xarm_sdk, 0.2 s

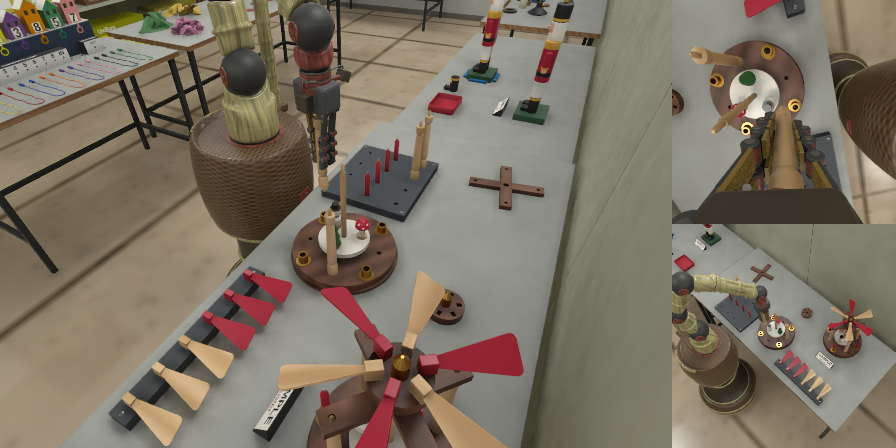R 392 -182 243, 1 2 -100, -97 23 0, 22. Base. Camera 814 -846 726, -38 65 -66, 87 48 -3
arm.set_servo_cartesian([392.4, -182.3, 242.9, -179.9, 0.9, -103.4])
arm.set_gripper_position(139)
base.move(0.0, 0.0, 0.0)

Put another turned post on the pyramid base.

arm.set_servo_cartesian([376.2, -220.6, 221.6, -179.9, -0.1, -102.4])
arm.set_gripper_position(9)
